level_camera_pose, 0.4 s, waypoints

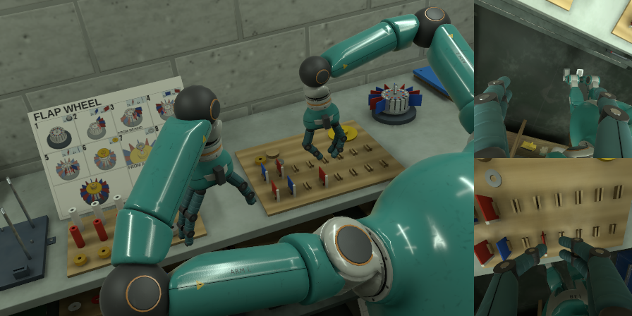R 144 682 965, 9 100 3, 97 -10 20, 18, tips 0 -18 146, 12 17 147, -12 17 147. L -108 569 634, 0 100 0, 82 0 58, 126, tips 0 75 145, 12 -74 147, -12 -74 147. Base. Camera 777, -7 57 82, 99 13 0
R536671491509600503597490520018t500500500i500500500m500500500 L473642408500600500582500558126t500500500i500500500m500500500 B500500500

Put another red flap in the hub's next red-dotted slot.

R533676488508600503596491528018
